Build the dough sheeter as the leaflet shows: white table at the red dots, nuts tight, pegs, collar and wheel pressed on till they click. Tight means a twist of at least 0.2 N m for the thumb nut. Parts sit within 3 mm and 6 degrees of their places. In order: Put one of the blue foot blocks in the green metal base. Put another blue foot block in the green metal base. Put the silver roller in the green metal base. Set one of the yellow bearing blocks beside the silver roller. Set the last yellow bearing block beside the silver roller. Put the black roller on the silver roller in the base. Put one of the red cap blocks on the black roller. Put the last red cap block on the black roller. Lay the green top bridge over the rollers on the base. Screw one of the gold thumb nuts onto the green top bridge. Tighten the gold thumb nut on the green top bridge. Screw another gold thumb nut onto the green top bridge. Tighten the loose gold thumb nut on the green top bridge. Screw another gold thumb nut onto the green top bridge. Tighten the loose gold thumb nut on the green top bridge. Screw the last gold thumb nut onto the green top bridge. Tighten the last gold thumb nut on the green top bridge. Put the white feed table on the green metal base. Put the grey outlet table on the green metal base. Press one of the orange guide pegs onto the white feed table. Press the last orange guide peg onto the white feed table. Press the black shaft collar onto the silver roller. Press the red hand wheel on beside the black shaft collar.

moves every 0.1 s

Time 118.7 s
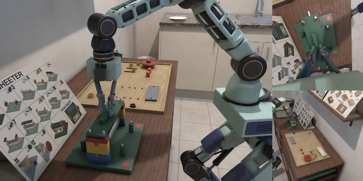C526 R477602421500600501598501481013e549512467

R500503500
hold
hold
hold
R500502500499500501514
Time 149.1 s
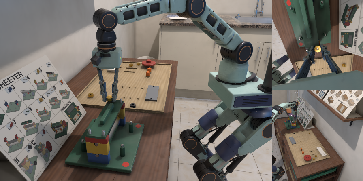C526 R476602447500600500402500518024e553525489

R499498502500552500500
R500498502500545500514
R500497502500526500513
R500498501500510500500
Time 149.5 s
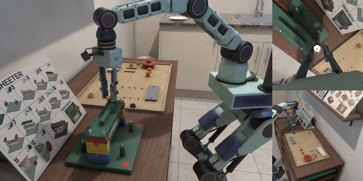C526 R476601448500600500424500565037e554525486

hold
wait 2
R500500500
hold
R500500500500490500500
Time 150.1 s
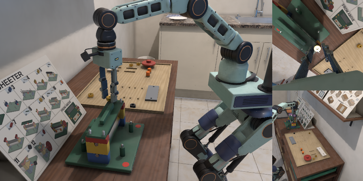C526 R476601448500600500425500566037e554525486

R500501500500472500500
R500501500500457500500
R500500501500447501500
R500500501501443501500
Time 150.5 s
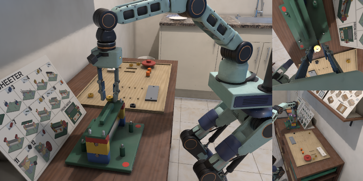C526 R476601448500600500401500513037e554525488

R500499500501442500500
R500500500500442500500
R500500500500442500500
R500500500500441500500e493502511
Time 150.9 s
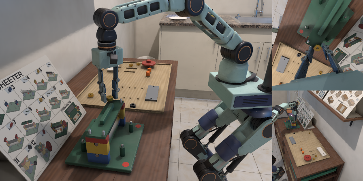C526 R476601448499600500427499432037e552525492

R500501499501442500500
R500500501501441500500
R501500500500441500500
R500500500500441500500
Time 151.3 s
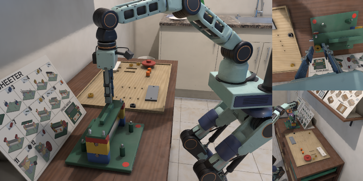C526 R476601448500600500505500400037e550526496

R500500500500442500500
R500500500501442500500
R500501500501441500500
R500500500500441500500
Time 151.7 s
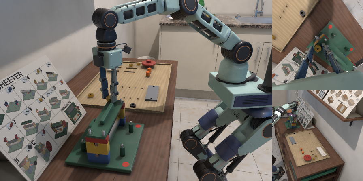C526 R476601448500600500580500440037e548527498

R500500500500441500500e493506509
R500500500500442500500
R500500500500442500500
R500499500500441501500
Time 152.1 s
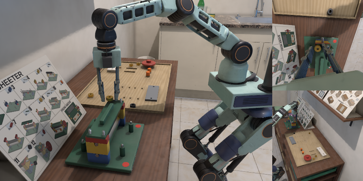C526 R476601448501600500597500524037e545530501

R500500500501441501500
R500501500501441500500
R500501500500441500500
R500500500500444500500
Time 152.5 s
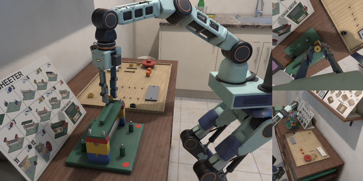C526 R476601448500600500544500590037e543531504

R500500500500451500500e495507505
R500500500500464500475
R499500501500483500500
R500500499
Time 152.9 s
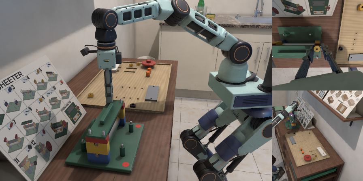C526 R476601447500600500493500600027e542533505

hold
hold
hold
hold
hold
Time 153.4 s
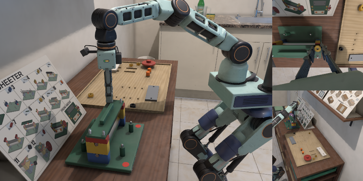C526 R476601447500600500493500600025e542533505

R500500501500518500500
R500500501500538500500
R500500501500550500500
R500500501500555500500
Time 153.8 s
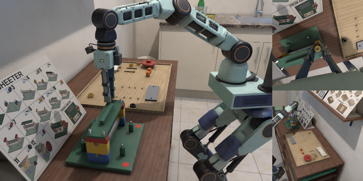C526 R476601447500600500538500592025e543532504

R500500501500558500500
R500500501500559499500e503497495
R500500501500559499500
R500499500500559500500
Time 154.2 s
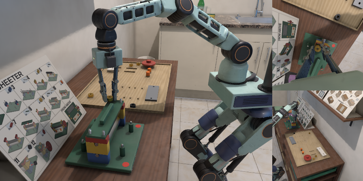C526 R476602447500600499596500530025e545529502

R500499500501558500500
R499499500500559500500
R499499500500559500500
R499499500500559500500
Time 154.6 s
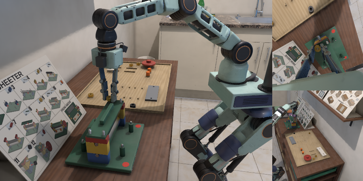C526 R476602447500600500584500446025e547528498

R499499501500559500500e503497496
R499499501500559500500
R499499501500559500500
R499499501500560501500
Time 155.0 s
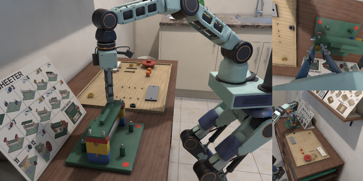C526 R476602447501600500511500401024e549527496

R499499501500558501500
R499499501500558501500
R499499501500559500500
R499499501500560500500
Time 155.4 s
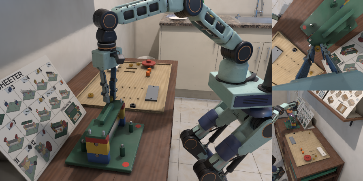C526 R476602447500600500431500427024e551525492

R499499501500560500500
R499499501500558501500
R499499501500558500500
R499499501500557500500e503500495
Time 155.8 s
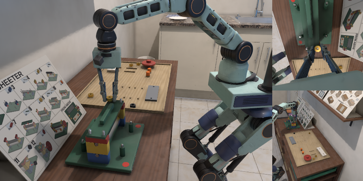C526 R476602447500600500400500508024e553525488

R499499501500552500500
R499498501500544500514
R500498501500526500513
hold
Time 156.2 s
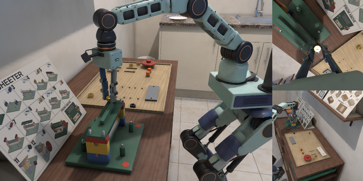C526 R476601448500600500424500565032e554525486

R500500500500501500500
R500501499
hold
hold
hold
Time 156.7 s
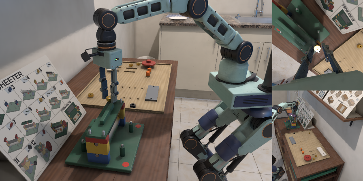C526 R476601448500600500424500565037e554525486

hold
R500501500
hold
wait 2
R500501499500483500500
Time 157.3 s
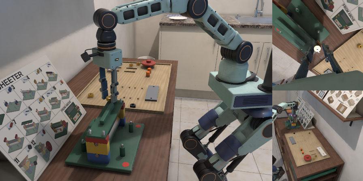C526 R476602448500600500424500565037e554525486

R500501499501465500500
R500500500501454500500
R500500501500449500500
R500500501500446500500
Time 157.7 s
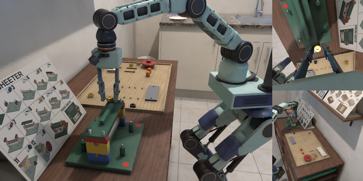C526 R476602447500600500400500507037e553525488

R500500500500446500500
R500500499500445500500
R500500500500445500500
R500500500500445500500
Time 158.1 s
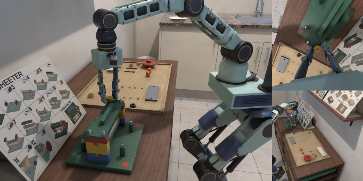C526 R476602447500600500420500441037e552525491

R500500500500445500500e495502511
R500500500500445500500
R500500501500445500500
R500500500501445500500
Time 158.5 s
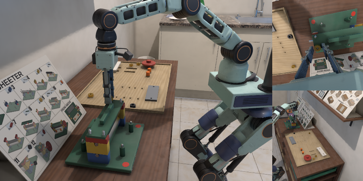C526 R476602447500600500490500401037e549526495

R501500500501446500500
R501500500500445500500
R500500500500445500500
R500500500500445500500
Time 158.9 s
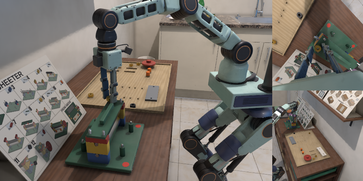C526 R476602447500600500572500431037e548527498

R500500500500445500500e494506508
R500500500500446500500
R499501500501445500500
R500500500500444501500
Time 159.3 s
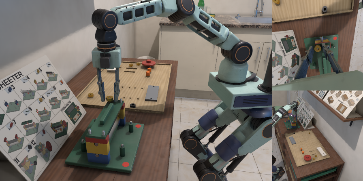C526 R476602447501600500600499495037e545530500

R500500500500446501500
R500500500500452500500
R500501499501458500475
R500501501500476500500
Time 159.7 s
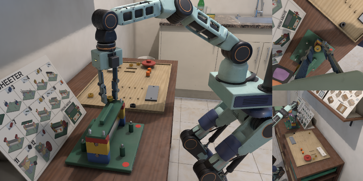C526 R476602447500600500575500566037e544531502

R500500500500491500500
R500500500
hold
hold
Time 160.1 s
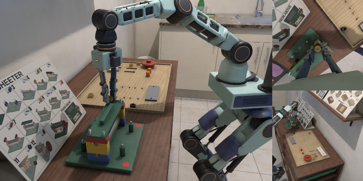C526 R476602447500600500565500576025e544531503

hold
hold
R500500500500511500500
R500499500500524500500
R500499500500538500500e501498499
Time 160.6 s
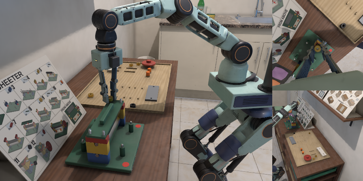C526 R476602447500600500577500564024e544531502

R500499500500549500500
R500499500499553500500
R500499500499555500500
R500499500500556500500
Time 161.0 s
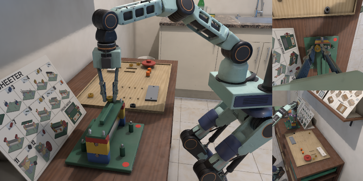C526 R476602447500600500600500492024e546529501

R500499500500556500500
R500499500500556500500
R499499500500555500500
R499499500499555500500
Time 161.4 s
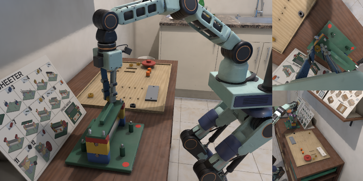C526 R476602447500600500570500428024e548527497

R499499500499556500500
R499499500499555500500e503498496
R499499500499556500500
R499499500499556500500
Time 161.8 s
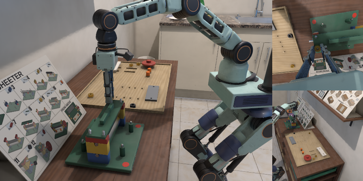C526 R476602447500600500482500402024e550526494

R499499500499555500500
R499499500500555500500
R499499500500554501500
R499499500500543501500
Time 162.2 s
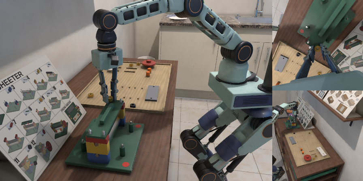C526 R476602447500600500417500445024e552525491

R499499501500530501500
R499499501500517501500
hold
hold
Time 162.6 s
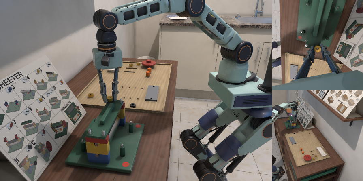C526 R476602447500600500405500469024e552525490

R500499500500502500515
R500499500500502500513
R500500500
hold
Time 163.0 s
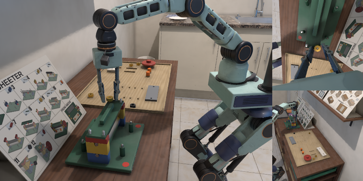C526 R476602447500600500404500471037e552525490

hold
hold
R501485503
R502470508500499500500
R504469525500496500500
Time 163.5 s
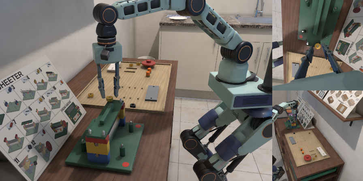C526 R476596449500600500405500470037e553523491

R507480541500494500500
R508492551500493500500
R509500554500492500507e516476533
R509506555500492500500e515480532
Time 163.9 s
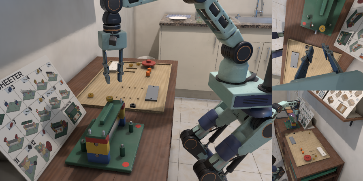C526 R479591469499600500408499461038e560512503

R509506555501492500500e515483527
R510506554501492499500
R509506553501493499500
R509506555500493500500
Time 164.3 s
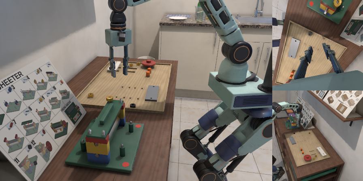C526 R483594493500600500413500450044e567505514

R509506554500492500500
R509506555501492500500
R509506555501492499500
R509506554501493499500
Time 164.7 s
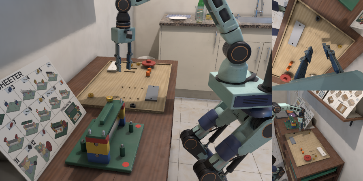C526 R487596517499600500420499440044e571502523

R509507555501493500500
R509507556501492500500
R509506554500492500500
R509506554500492500500
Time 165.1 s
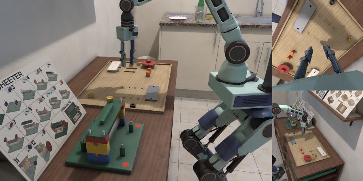C526 R490599541499600500428499431044e574501531

R509506554501493500500
R510507555501493500500e501504523
R510507555501492500500
R509506556501492500500
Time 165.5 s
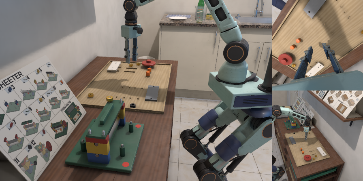C526 R494602561499600500435499424044e574503540

R509506555501492500500
R509507556500492500500
R509506554500493500500
R509507555501493500500
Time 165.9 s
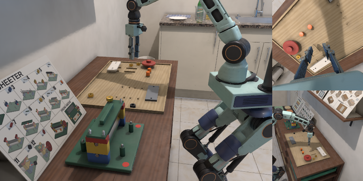C526 R498605588499600499446499416044e573508551

R510507554501492500500
R510507555501492500500
R509506555501493500500
R509508553501493500500
